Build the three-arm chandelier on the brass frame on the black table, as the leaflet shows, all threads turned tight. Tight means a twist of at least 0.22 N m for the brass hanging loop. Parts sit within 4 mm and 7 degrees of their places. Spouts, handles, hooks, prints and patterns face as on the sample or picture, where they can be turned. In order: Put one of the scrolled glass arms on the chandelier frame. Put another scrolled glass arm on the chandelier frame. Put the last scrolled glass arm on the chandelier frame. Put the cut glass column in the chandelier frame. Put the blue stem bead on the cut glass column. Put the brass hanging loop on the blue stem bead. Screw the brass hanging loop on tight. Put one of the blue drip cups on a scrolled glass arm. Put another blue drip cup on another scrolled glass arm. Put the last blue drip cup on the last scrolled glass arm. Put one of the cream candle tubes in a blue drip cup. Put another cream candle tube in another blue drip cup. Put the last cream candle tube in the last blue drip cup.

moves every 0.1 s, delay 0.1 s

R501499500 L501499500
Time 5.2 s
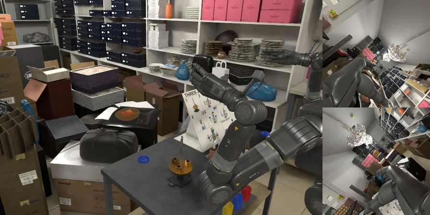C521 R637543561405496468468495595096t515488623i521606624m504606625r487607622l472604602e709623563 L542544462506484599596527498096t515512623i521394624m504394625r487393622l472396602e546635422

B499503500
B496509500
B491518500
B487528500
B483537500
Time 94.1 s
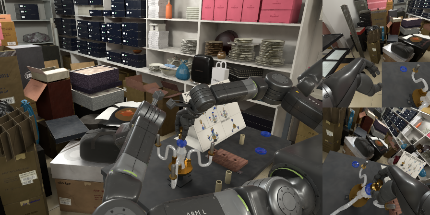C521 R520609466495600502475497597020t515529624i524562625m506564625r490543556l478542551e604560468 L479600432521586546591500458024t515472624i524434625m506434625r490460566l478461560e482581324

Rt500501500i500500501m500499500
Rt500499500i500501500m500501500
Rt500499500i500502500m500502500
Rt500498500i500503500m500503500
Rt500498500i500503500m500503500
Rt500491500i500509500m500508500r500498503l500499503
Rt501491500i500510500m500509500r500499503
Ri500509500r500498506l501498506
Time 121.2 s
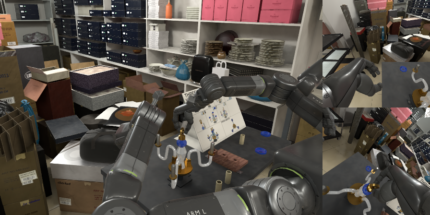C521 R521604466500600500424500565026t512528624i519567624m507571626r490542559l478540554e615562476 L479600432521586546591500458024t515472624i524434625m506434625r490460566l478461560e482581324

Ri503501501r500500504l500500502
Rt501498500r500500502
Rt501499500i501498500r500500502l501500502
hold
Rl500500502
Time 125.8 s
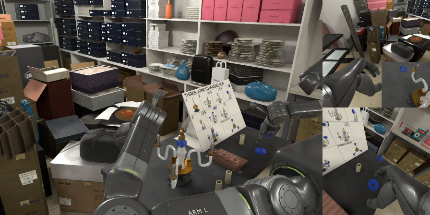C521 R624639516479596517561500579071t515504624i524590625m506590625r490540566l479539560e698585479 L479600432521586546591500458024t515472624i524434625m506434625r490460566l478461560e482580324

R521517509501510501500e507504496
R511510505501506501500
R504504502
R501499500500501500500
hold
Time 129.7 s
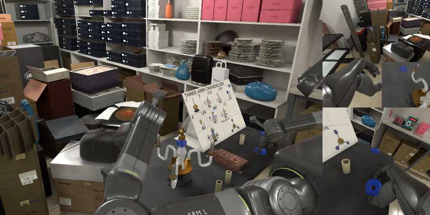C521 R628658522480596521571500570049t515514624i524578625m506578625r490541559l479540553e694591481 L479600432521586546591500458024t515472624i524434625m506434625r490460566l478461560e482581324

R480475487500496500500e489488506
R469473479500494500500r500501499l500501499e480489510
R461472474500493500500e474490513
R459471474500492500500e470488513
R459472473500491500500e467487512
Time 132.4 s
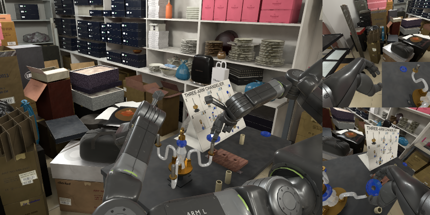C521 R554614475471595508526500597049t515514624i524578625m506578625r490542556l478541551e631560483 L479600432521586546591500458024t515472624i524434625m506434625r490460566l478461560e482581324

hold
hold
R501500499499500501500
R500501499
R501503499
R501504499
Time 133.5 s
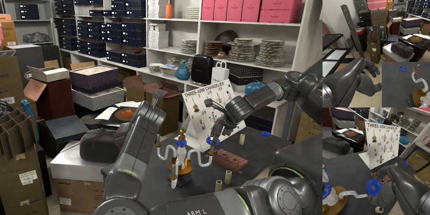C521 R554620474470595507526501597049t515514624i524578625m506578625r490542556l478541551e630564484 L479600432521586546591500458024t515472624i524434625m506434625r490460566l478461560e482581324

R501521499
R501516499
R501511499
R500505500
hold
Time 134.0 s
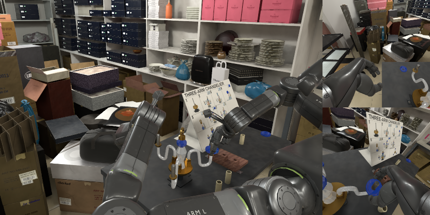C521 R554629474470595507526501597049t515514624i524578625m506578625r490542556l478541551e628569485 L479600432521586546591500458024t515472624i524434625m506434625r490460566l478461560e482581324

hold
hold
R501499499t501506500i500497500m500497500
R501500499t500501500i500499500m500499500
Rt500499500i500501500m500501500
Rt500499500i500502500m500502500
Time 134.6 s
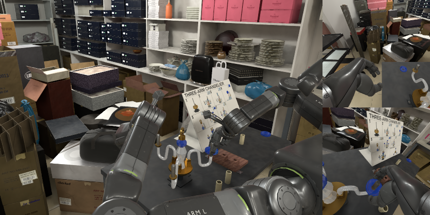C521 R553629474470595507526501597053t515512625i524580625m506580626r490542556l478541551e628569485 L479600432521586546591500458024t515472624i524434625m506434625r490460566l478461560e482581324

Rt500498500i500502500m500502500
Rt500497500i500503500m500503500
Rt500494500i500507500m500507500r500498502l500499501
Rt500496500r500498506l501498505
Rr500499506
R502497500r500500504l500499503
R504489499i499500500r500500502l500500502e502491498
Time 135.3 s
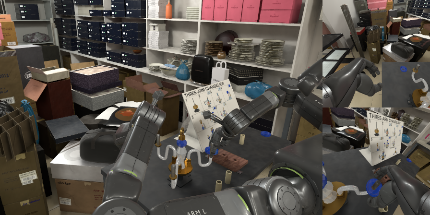C521 R553629474470595507526501597065t515507625i524587625m507587626r490540562l479539556e628569485 L479600432521586546591500458024t515472624i524434625m506434625r490460566l478461560e482581324

R509482500r500500502
R519484509500501500500r500500502l501500502
R529492520500502500500r500500502
R537498530500504501500r500500502l500500502
R541502535500505500500t500497500i500504500m500503500e547502508
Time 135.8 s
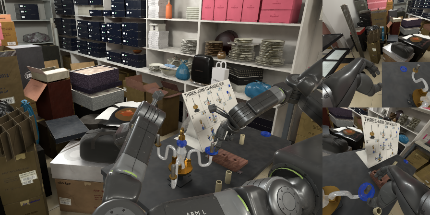C521 R562624480470595508528501596065t515506625i523586625m507587626r490540565l479539558e641567487 L479600432521586546591500458024t515472624i524434625m506434625r490460566l478461560e482581324

R543504536500506500500l500500501e548504505
R542504536500507500500e545505502
R542506535500507500500e545508500
R542507536501507500500e544510498
R542506536501506500500e541510495
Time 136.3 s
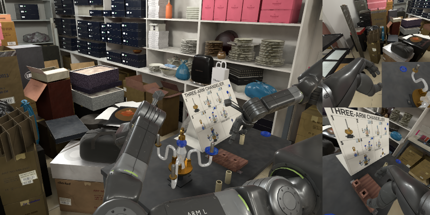C521 R584627499471595511539501592071t515504625i523590626m507590626r490540566l479539559e666570488 L479600432521586546591500458024t515472624i524434625m506434625r490460566l478461560e482581324

R542507537500507500500e539509493
R541506537500507500500
R542506536501507500500
R543507536501507500500
R542507536501507500500e529509489
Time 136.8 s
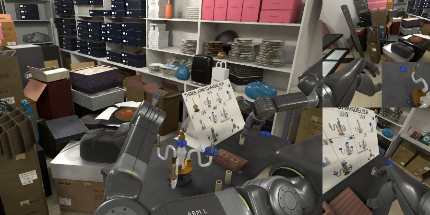C521 R605631519472595515549501587071t515504625i523590626m507590626r490540566l479539559e686576484 L479600432521586546591500458024t515472624i524434625m506434625r490460566l478461560e482581324

R542507537500507500500e525507489
R541506536501506500500e523507489
R542507537501507500500e520509490
R541506536501507500500e517508491
R541507536501507500500e512506493
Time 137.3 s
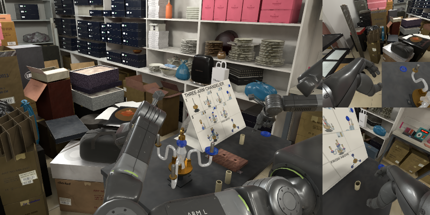C521 R627635539474595518560501580071t515504625i523590626m507590626r490540566l479539559e697580479 L479600432521586546591500458024t515472624i524434625m506434625r490460566l478461560e482581324

R541508536500506500500e510505494
R541509536500506500500e508505495
R540510535501506500500e504506498
R537511533501506500500e501507500
R533513529501505500500e498505502
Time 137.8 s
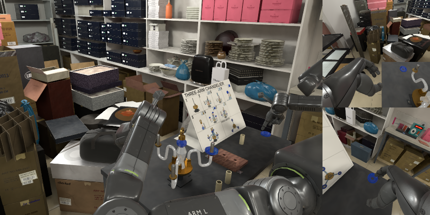C521 R648640559476595521568501573071t515504625i523590626m507590626r490540566l479539559e701583477 L479600432521586546591500458024t515472624i524434625m506434625r490460566l478461560e482581324

R524512521501503500500
R516510513
R507505505
hold
hold
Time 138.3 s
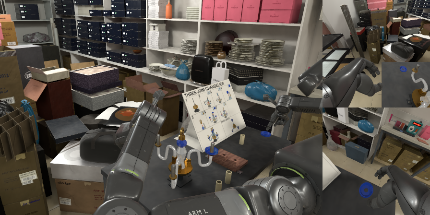C521 R658645567477595522571500571071t515504625i523590626m507590626r490540566l479539559e700584478 L479600432521586546591500458024t515472624i524434625m506434625r490460566l478461560e482581324

hold
R500499499
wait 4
R499499499
hold
hold
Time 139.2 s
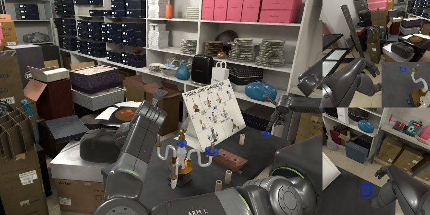C521 R657645567477595523571500571071t515504625i523590626m507590626r490540566l479539559e700584478 L479600432521586546591500458024t515472624i524434625m506434625r490460566l478461560e482581324

R500498499
hold
R500499500
R498506501
R496513503
R495518504
R495519505
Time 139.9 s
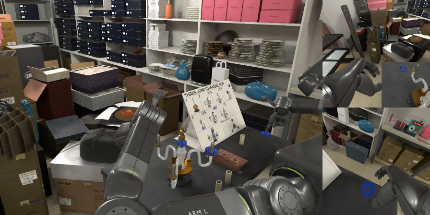C521 R656649568477595523571500571071t515504625i523590626m507590626r490540566l479539559e697586479 L479600432521586546591500458024t515472624i524434625m506434625r490460566l478461560e482581324

R496518504
R497514503t500502500i500498500m500497500
R498510502t500504500i500496500m500495500
R498506501i500496500
R500503500t500504500i500496500m500495500
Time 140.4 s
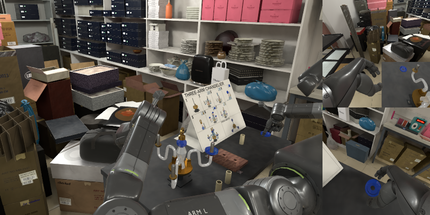C521 R654657570477595523571500571066t515506625i523588625m507586626r490540566l479539559e694589482 L479600432521586546591500458024t515472624i524434625m506434625r490460566l478461560e482581324

R500501500t500504500i500495500m500495500
Rt500504500m500495500
Rt500504500i500495500m500495500
R500499499500501500500t500504500i500495500m500494500
Rt500504500i500495500m500494500
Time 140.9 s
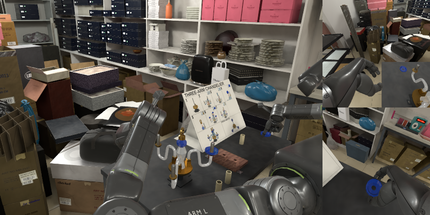C521 R654658570478595523571500570053t515512625i523580626m507580626r490540566l479539559e693589482 L479600432521586546591500458024t515472624i524434625m506434625r490460566l478461560e482581324

Rt500499500i500495500m500499500
Ri501500500m499499499
Rt501505500i500499500m499497499r500500499
Rt501511499i500498500m500495499r500500497l500500498
R500499499t501513499i499495499m500494499l501500497
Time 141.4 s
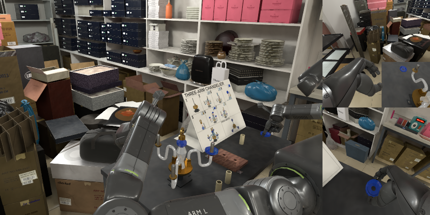C521 R654658570478595523571500570051t515512625i524578626m506578625r490540565l479539559e693589482 L479600432521586546591500458024t515472624i524434625m506434625r490460566l478461560e482581324

Ri499494499r500500497
Rt500512499i499493499m500492499r500500497l501501497
Rr500500497
R500497499r500500497l500500498
R499488498r500500497l500500498
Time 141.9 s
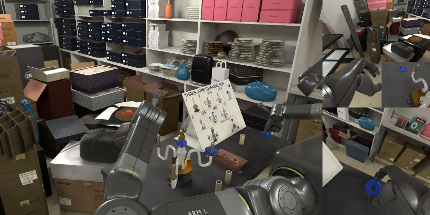C521 R654658570478595523571500570049t515513625i523577625m506577626r491540560l479540555e693589482 L479600432521586546591500458024t515472624i524434625m506434625r490460566l478461560e482581324

R498476496e505490497
R493463491500499500500i500494499r500501498l500501498e507484495
R488455485500498500500
R482453478500496500500
R478457472500495500500r499501499l500501499
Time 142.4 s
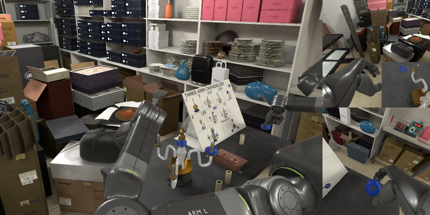C521 R649640564477595522569500572049t515513625i524577625m506577626r491541558l479541552e697582479 L479600432521586546591500458024t515472624i524434625m506434625r490460566l478461560e482581324

R474462468500493500500
R472467465500492500500
R470472461500491500500r500501499e506490495
R469477459500490500500e503491497
R468482458499489500500e500492497
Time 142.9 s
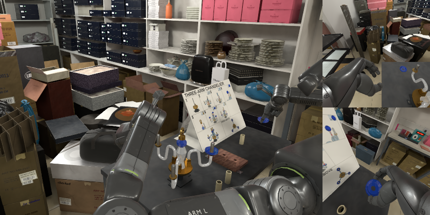C521 R634624546474595520558499581049t515513625i524577625m506577626r490542556l478542551e701578476 L479600432521586546591500458024t515472624i524434625m506434625r490460566l478461560e482581324

R467487457499489500500e498493500
R466489456499489500500e496494502
R466491456500489500500e494492503
R467494457500489500500
R466494457499488501500
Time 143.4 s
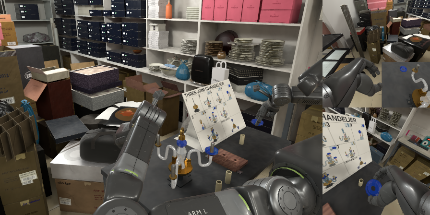C521 R616619522471595514541499591049t515513625i524577625m506577626r490542556l478542551e698574477 L479600432521586546591500458024t515472624i524434625m506434625r490460566l478461560e482581324

R465494458499488500500
R464494459499488500500e479486509
R463494460500488500500
R462494460500488500500
R462494461499489500500
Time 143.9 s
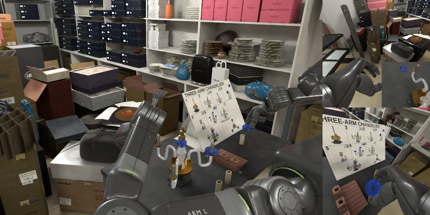C521 R597616501469595507520499598049t515513625i524577625m506577626r490542556l478542551e685568482 L479600432521586546591500458024t515472624i524434625m506434625r490460566l478461560e482581324

R461494461499489501500e464485509
R460493462500488501500e462484507
R459493463500488500500e459485506
R459494465500488500500e457488504
R458493466500488500500e455489501
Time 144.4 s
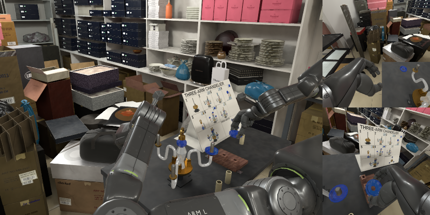C521 R573613479468595500497499600049t515513625i524577625m506577626r490542556l478542551e663560486 L479600432521586546591500458024t515472624i524434625m506434625r490460566l478461560e482581324

R458494467499488500500e456491499
R457493467499488501500e455492496
R457493468500489501500e454493493
R457494469500489501500e455495491
R456495469500489500500e456497490
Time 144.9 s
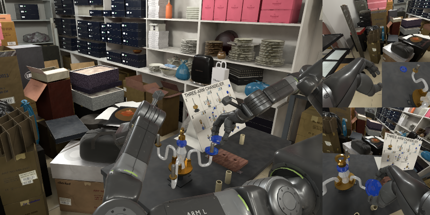C521 R552611463469595493478500598049t515513625i524577625m506577626r490542556l478542551e639556483 L479600432521586546591500458024t515472624i524434625m506434625r490460566l478461560e482581324

R455495469500489501500e457497487
R455496469500489501500
R456497469500489501500
R456499468500489501500
R457502469500490501500e460506480
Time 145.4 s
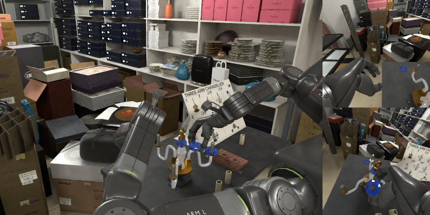C521 R528610446471595487459500591049t515513625i524577625m506577626r490542556l478542551e617557475 L478600432521586546591500458024t515472624i524434625m506434625r490460566l478461560e482581324

R461506471500492500500e462506478
R466509474500493501500e466508479
R476510480500496501500
R486508488500498501500e483513492
R495504494e491513499
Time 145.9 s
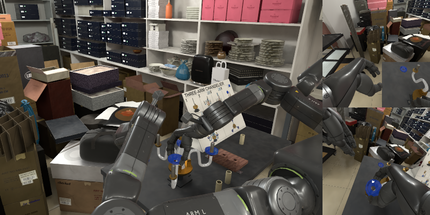C521 R512615434473595484450500587049t515513625i524577625m506577626r490542556l478542551e602561466 L478600432521586546591500458024t515472624i524434625m506434625r490460566l478461560e482581324

R500501499e495512501
hold
hold
hold
hold
hold
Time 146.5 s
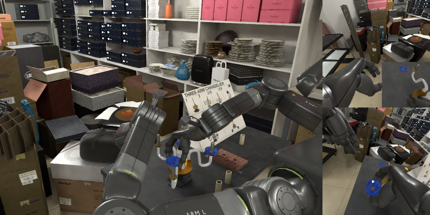C521 R511615434472595484450500587049t515513625i524577625m506577626r490542556l478542551e601564467 L479600432521586546591500458024t515472624i524434625m506434625r490460566l478461560e482581324

R503499500
hold
hold
hold
R500498500503500498500
R498498500505500496500
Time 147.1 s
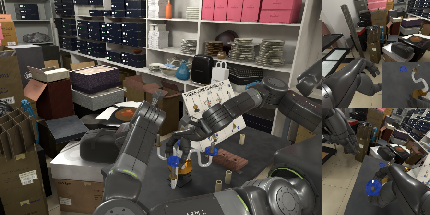C521 R512615434473595484450500587049t515513625i524577625m506577626r490542556l478542551e601564467 L479600432521586546591500458024t515472624i524434625m506434625r490460566l478461560e482581324

R499499500
R500501500501500499500
R502503500
R502505500
R502511500
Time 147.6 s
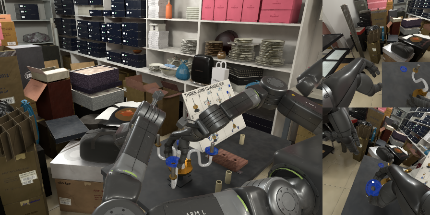C521 R511617434476596488450498586049t515513625i524577625m506577626r490542556l478542551e599564465 L479600432521586546591500458024t515472624i524434625m506434625r490460566l478461560e482581324

R501517500e495516502
R501521500e494525504
R501521501e495529505
R502516501e496524503
R502511500e497516501
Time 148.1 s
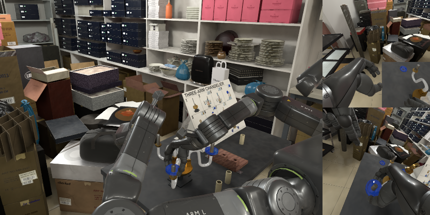C521 R511627435476596488450498586049t515513625i524577625m506577626r490542556l478542551e598575468 L478600432521586546591500458024t515472624i524434625m506434625r490460566l478461560e482581324

R502505500e498508500
R502501501e499504500
Re499503500
hold
hold
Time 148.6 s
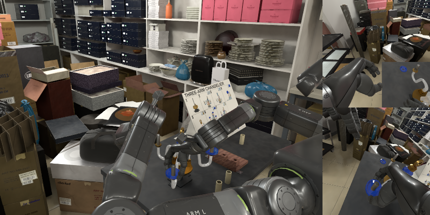C521 R511629435476596488450498586049t515512625i524577625m507577626r490542556l478542551e598578468 L479600432521586546591500458024t515472624i524434625m506434625r490460566l478461560e482581324

hold
R502499500t500510499i499496500m500495499
R502500500t500503500i500499500m500498500
Rt500499500i500501500m500501500
Rt500499500i500501500m500501500
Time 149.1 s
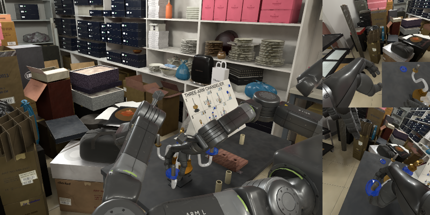C521 R511629435476596488450498586051t515511625i524577625m507577626r490542556l478542551e598578468 L479600432521586546591500458024t515472624i524434625m506434625r490460566l478461560e482581324

R501499500t500499500i500502500m500502500
Rt500498500i500503500m500503500
Rt500495500i500507500m500507500r500499501l500499501
Rt500495500i500507500m500508500r500497503l500498504
Rt500498500m500506499r500499506l500499503
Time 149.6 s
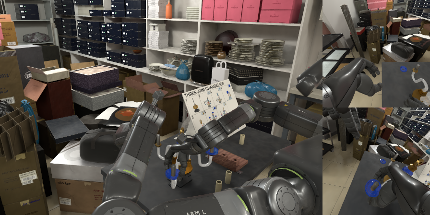C521 R511629435476596488450498586061t515507625i524583625m507583626r490541557l478541552e598578468 L479600432521586546591500458024t515472624i524434625m506434625r490460566l478461560e482581324

R502497500m500502499r500499505l501498503 L501500501500501500500t500503500i500497500m500497500
R504489501t500501500l501499504 L501505511500503500500t500509500i500492500m500492500
R507479503r500500502 L500512523499506500500t500514500i500487500m500487500
R514472508r500500502l500501503 L500520536498511501500t501517500i500484500m500484500
R523469514500500501500r500500502l500500502e521482513 L499525544497515502500t501516500i500484500m500484500
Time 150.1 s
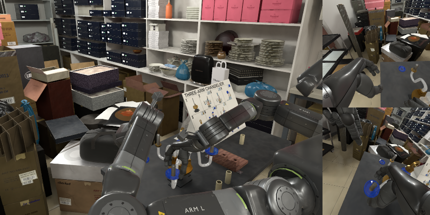C521 R513623436476596488450498586065t515507625i524586625m507586625r490540563l479539558e601575470 L478604438524587544588500453045t514483624i524423625m506423626r490460566l478461560e480577330

R536474519498500502500r500500502e535486523 L499528549497517503500
R546482523497500504500e544495528 L499528551497518503500
R551491525497501504500r500500501e551503530 L499528550498519503500t500502500
R552496527497501504500e556507528 L498527551498519503500
R547499531497500505500e560510524 L498527550498519504500
